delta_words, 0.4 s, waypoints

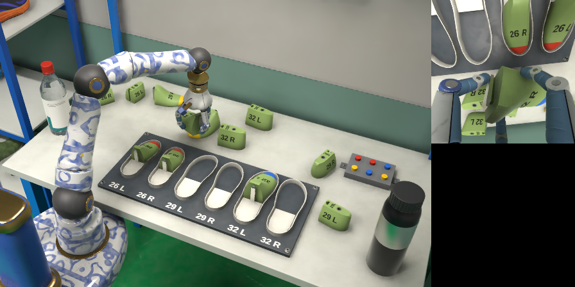R -54 1032 1295, -4 100 2, -49 -4 87, 67, tips 0 -34 144, 41 18 146, -42 18 146. Base. Camera 1156, 0 65 76, 100 -1 0

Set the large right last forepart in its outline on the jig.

R right 109 near 104 tipnear 1 cw 21 tipright 1 close 15t500504499i477493495m523495495
